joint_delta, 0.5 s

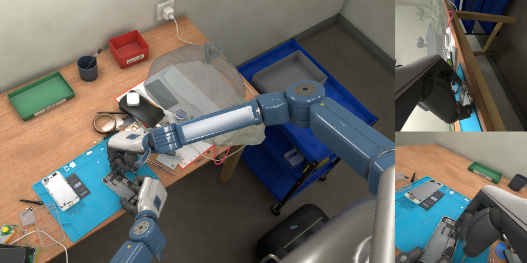R joints 63 20 -92 87 37 -43 75, 742 132 24, -10 33 -94, 96 28 0, 0, tips 29 62 114, 25 67 176, 9 62 106, -14 57 94, -31 55 85. L joints 30 48 -72 118 -7 -42 1, 639 126 19, 73 19 -66, -26 96 -1, 38, tips 19 -24 176, 21 -105 178, 9 -62 94, -14 -59 84, -30 -58 76. Torso joints 419. Camera 178 408 1323, 35 -40 -85, -59 -79 13

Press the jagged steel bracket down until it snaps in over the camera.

R509510504509514497491500t500500500i500501501m500500500r500499501l500500500 L499500499499501501501485t502494500i501506499m500500500r499500500l501500500
